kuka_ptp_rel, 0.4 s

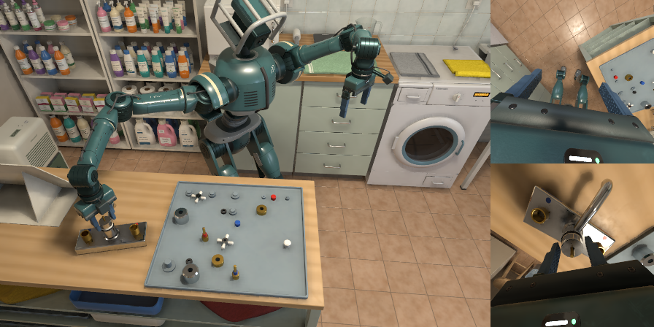R joints 59 112 -75 68 105 -82 124, 171 -742 967, 0 0 -100, -21 98 0, 47. L joints 122 18 -96 69 -63 105 -127, 494 86 1192, 0 0 -100, 0 -100 0, 110. Torso joints 382. Base. Camera 996 -833 1837, -56 48 -68, 66 75 -2

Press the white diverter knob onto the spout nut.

R: PTP_REL {A1 -0.57, A2 0.55, A3 3.39, A4 -0.24, A5 -0.73, A6 -2.87, A7 0.05}
R: GRIP(44.9)
L: PTP_REL {A1 0.01, A2 0.05, A3 0.01, A4 0.05, A5 0.01, A6 -0.01, A7 0.01}
